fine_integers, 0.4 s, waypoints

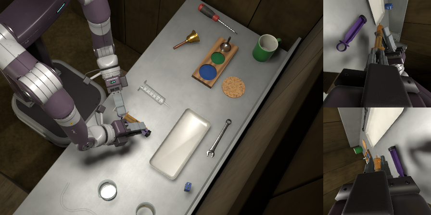R 583 -76 100, 47 72 -51, -24 -45 -86, 21. L 498 -66 125, 70 -53 -48, 31 -38 87, 13. Camera 805 -426 1384, -15 33 -93, 83 56 7
58272,-7603,9993,-20479,5686,-3726,2148,49770,-6615,12476,19652,8369,6284,1269

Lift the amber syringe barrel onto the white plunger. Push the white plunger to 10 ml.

58116,-7710,10079,-20478,5693,-3710,5048,49827,-6605,12453,19649,8394,6306,4
